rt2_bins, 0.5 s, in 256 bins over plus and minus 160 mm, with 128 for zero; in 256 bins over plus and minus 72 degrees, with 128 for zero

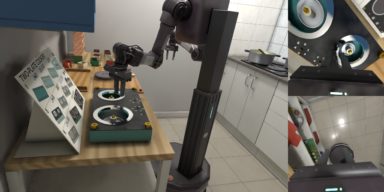R 466 -279 99, 0 0 -100, -62 -78 0, 46. L 45 581 99, 0 -1 -100, 99 12 0, 31. Base. Camera -705 1140 496, 66 -64 -40, -66 -74 10

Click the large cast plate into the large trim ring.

0 128 128 128 128 128 128 149 128 128 128 128 128 128 184 132 124 143
